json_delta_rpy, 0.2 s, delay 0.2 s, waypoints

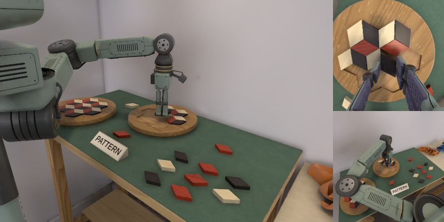R 685 -36 928, 0 0 -100, -88 -47 0, 33. Base. Camera 21 -563 1270, 73 56 -38, 62 -79 3

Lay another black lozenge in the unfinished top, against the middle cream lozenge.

{"arm": {"position": {"x": 5.3, "y": -3.5, "z": -18.0}, "rotation": {"roll": 0.0, "pitch": 0.1, "yaw": -0.2}, "grip": 0.21}, "base": {"forward": -0.5, "left": 0.0, "turn_left": -0.1}}
